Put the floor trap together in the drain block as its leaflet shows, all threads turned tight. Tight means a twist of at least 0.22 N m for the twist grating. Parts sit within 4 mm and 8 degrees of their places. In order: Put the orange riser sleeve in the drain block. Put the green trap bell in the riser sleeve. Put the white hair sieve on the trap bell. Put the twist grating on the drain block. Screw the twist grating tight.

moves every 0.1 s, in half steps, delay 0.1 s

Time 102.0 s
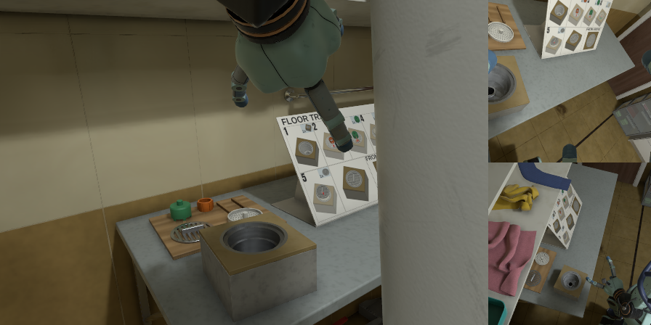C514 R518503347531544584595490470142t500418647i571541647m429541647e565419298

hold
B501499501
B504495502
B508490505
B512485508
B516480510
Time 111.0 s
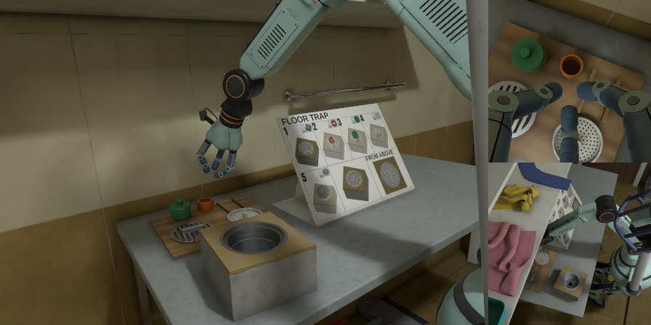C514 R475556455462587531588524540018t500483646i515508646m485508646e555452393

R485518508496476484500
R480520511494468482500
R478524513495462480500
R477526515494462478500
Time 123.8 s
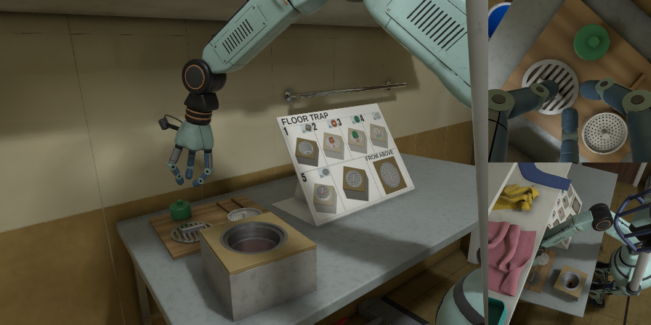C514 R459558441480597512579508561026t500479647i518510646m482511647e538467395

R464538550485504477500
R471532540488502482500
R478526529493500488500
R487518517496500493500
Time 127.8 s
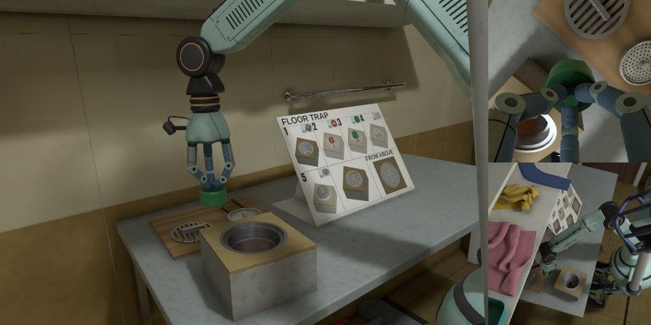C514 R483550404499600501575500566010t500489646i512507646m489507646e557444377

R562502407499496498500
R554504421499494498500
R544506435
R530504456498498499500
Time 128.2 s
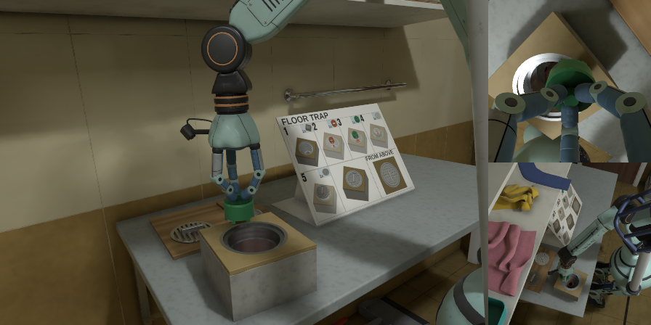C514 R496550385500600501573500569010t500489646i512507646m489507646e568438371

R517502474
R508502486
hold
hold
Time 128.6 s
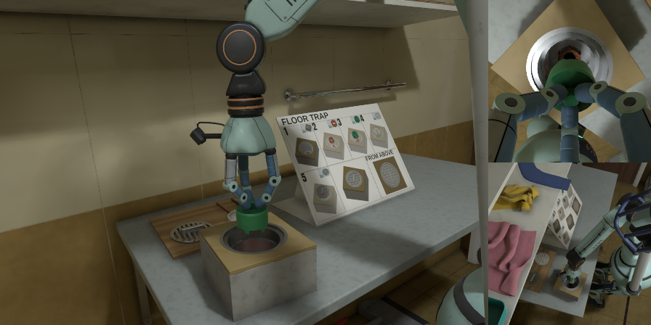C514 R500550380500600500572500569010t500489646i512507646m489507646e570437370

hold
R500510500
R500522500
R500538500
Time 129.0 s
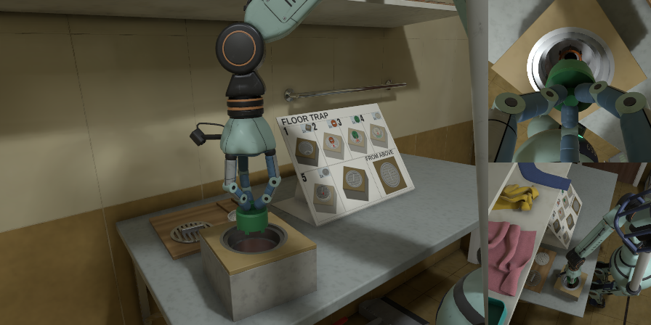C514 R500552380500600500572500569010t500489646i512507646m489507646e568438370

R501550498502500501500
R501552498
R499548498
R500540500
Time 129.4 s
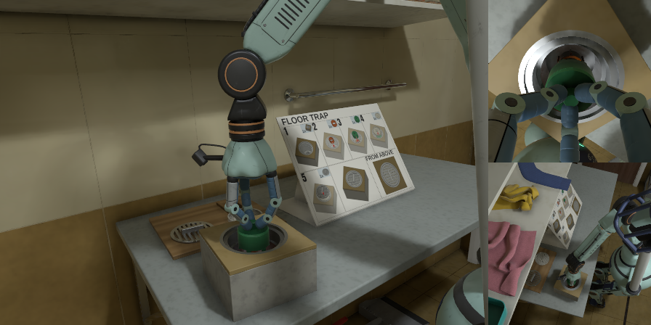C514 R500562380500600501572499569010t500489646i512507646m489507646e562441371

R500532500
R500522500
R500512500
R500506500
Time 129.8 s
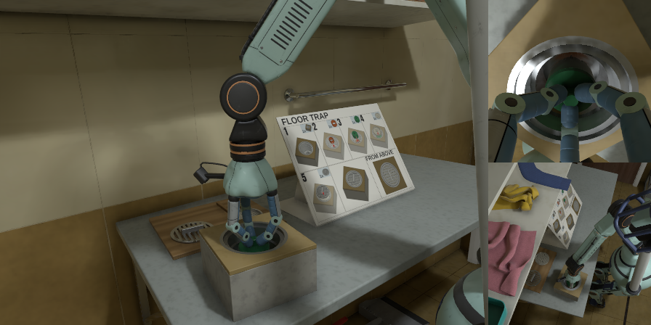C514 R500569380500600501572499569010t500489646i512507646m489507646e558443372

hold
hold
hold
R500504500
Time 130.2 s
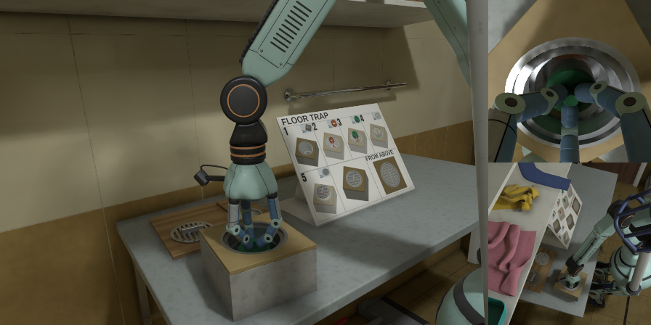C514 R500569380500600501572500569010t500489646i512507646m489507646e558443372

R500510500i480490488
R500518500
R502522501498500499500
R501520502
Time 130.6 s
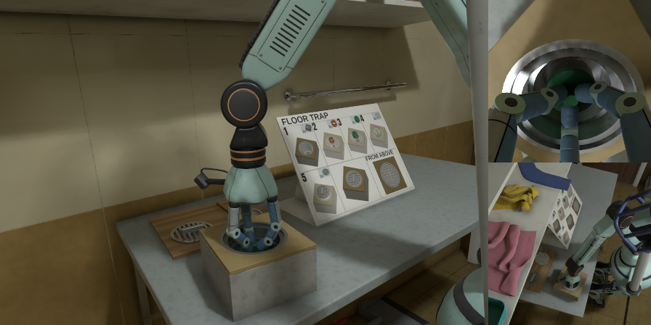C514 R500572380500600501572500569010t500489646i512507646m489507646e556444373

R499514502t500511494i484492491m515491491
R500506500t500504498i494497497m505497497
Rt500499500i501500500m499500500
Rt500497500i503502500m498502500
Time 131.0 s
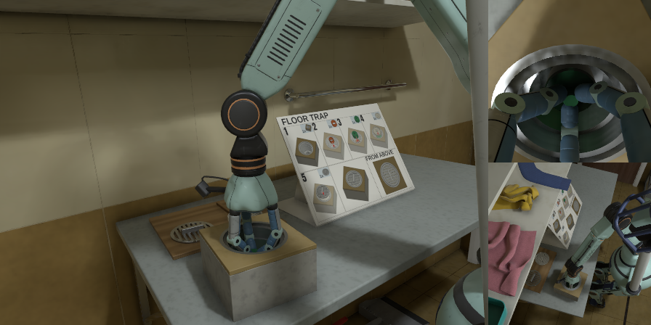C514 R500575380500600500572500569012t500488646i513508646m488507646e555445373

Rm498501500
hold
Rt500498500
Rt500498500i499499500
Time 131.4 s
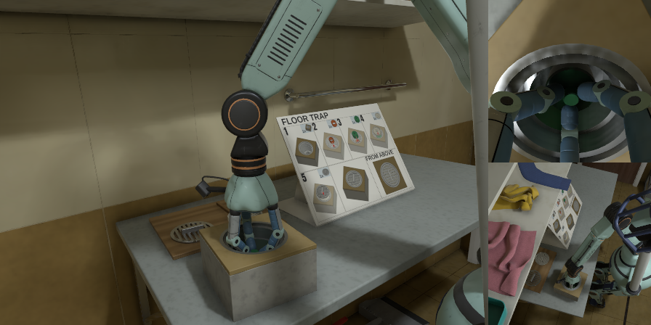C514 R500575380500600500572500569017t500485646i515509646m486508647e555445373

Rt500498500i500499500
hold
hold
R500490500
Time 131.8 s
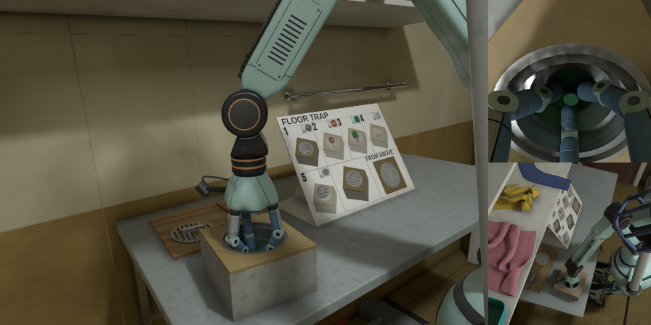C514 R500574380500600500572500569018t500483646i515508646m486508647e555445373

R500478500i500500501
R500460500m499500500
R499446504499500502500t500497500i502502500m497502500
R499438518504504509500
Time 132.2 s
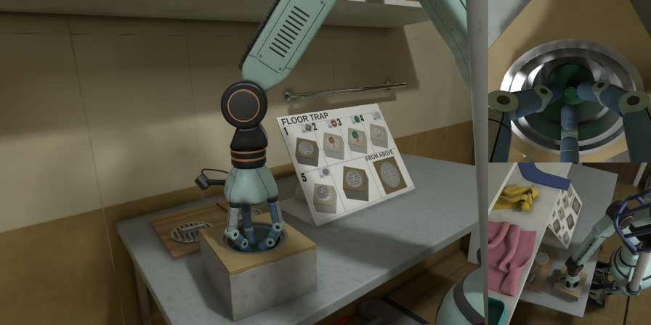C514 R500568380500600500572500569019t500483646i515509647m485508647e560442372

R500442539507508519500i502501500
R499458564511512530500
R498476584515516537500
R495490604515522535500
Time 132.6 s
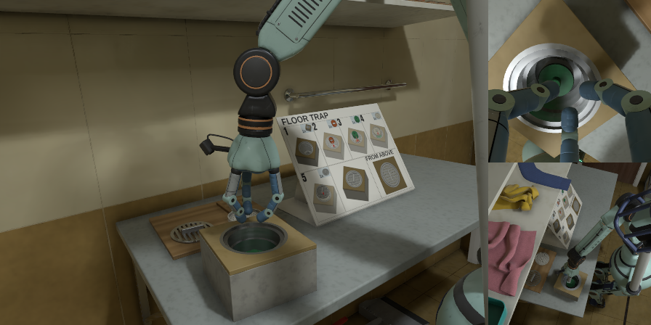C514 R499557391482598507576509564024t500480646i517510647m483510647e573437372

R492502614514524526500
R490514624507524512500
R490526624499524496500
R490542622489524480500
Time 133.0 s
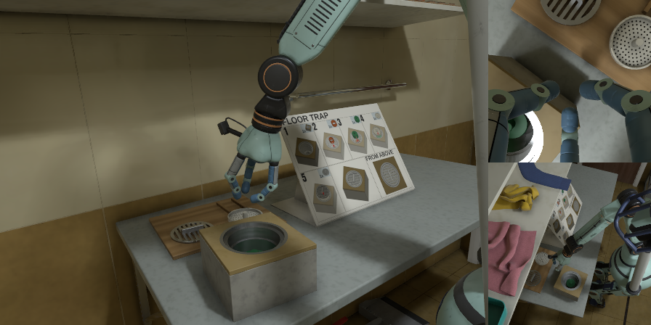C514 R497558416471594517584517551024t500480646i517510647m483510647e569440379

R488556613481522472500
R491562597477520469500
R492560575479516471500
R495544548486510482500
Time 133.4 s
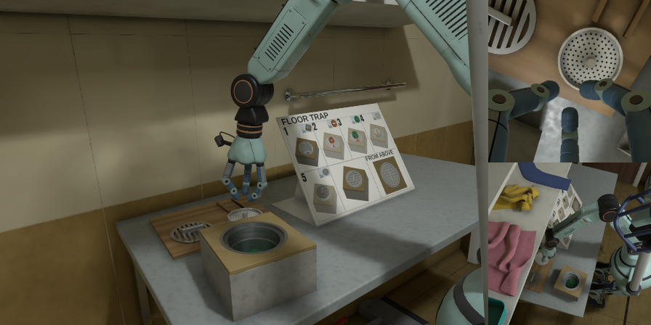C514 R495570439492600505594505535024t500480646i517510647m483510647e553456396

R497528528492504490500
R499514512497502495500
hold
hold
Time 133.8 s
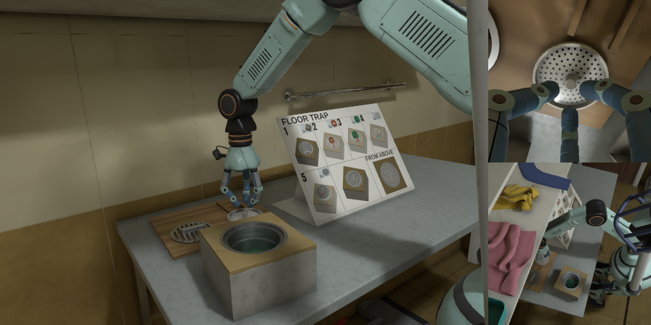C514 R495576444500600500595500531024t500480646i517510647m483510647e549461400

hold
R500508500
R500518500
R499528502
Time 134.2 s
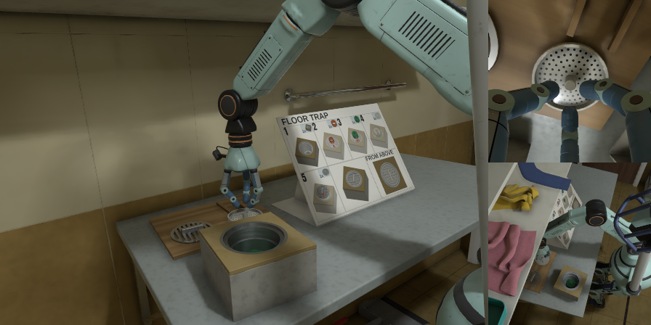C514 R495577444500600500595500532024t500480646i517510647m483510647e548462400

R499534502t500505500i495498500m504497500
R500526500
R500516500t500505500i495497500m504497500
Rt500505500i495497500m505497500
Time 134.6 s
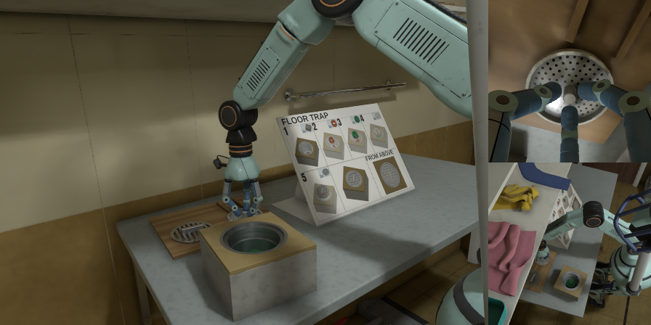C514 R495583444500600500595500531016t500484646i514508647m486508647e547465402

R500502500t500505500i495497500m505498500
Rt500505500i497498500m503499500
Rt500505497i492495495m508496495
Rt500511494i485491490m515491490
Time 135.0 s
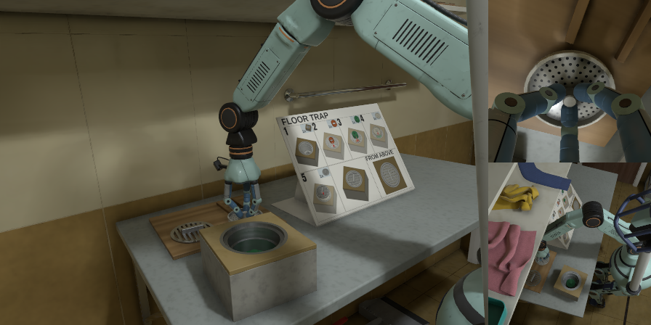C514 R495583444500600500595500531011t500488647i511507648m488507648e547465402

Rt500515490i479488484m521488485
Rt500515491i480489486m520489487
hold
hold
